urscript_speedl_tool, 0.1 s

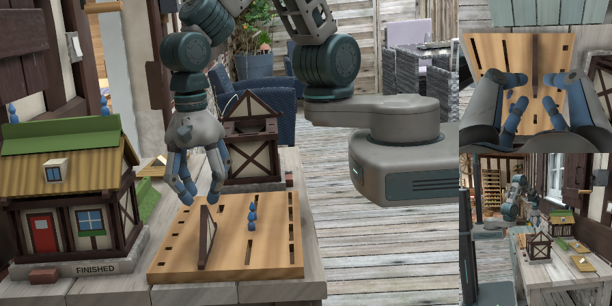R -84 323 960, 0 100 1, -63 0 77, 44, tips 0 -31 158, 31 0 158, 0 31 158, -31 0 158. Base. Camera 460, -2 25 97, 100 10 0

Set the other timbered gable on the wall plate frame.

speedl(in_tool([-0.003, -0.001, 0.046, 0.00, 0.00, 0.00]), a=5)
rq_move(185)
set_thumb([0.000, 0.000, 0.000])
set_index([0.000, 0.000, 0.000])
set_middle([0.000, 0.000, 0.000])
set_ring([0.000, 0.000, 0.000])
set_base([0.000, 0.000, 0.00])
